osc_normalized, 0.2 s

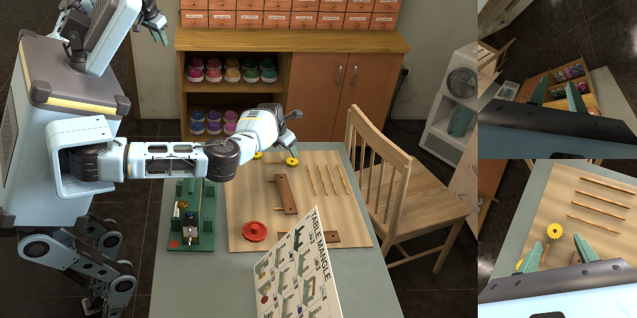R 721 -152 97, 46 6 -89, 20 -98 4, 62. L 442 384 313, 32 15 -94, -43 90 0, 37. Base. Camera 5 -1207 1128, 34 68 -65, 91 -42 4

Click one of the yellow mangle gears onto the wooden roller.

[0.118, 0.060, -0.113, 0.047, -0.036, -0.061, -0.12, 0.000, 0.000, 0.000, 0.000, 0.000, 0.000, 0.33, 0.000, 0.000, 0.000]
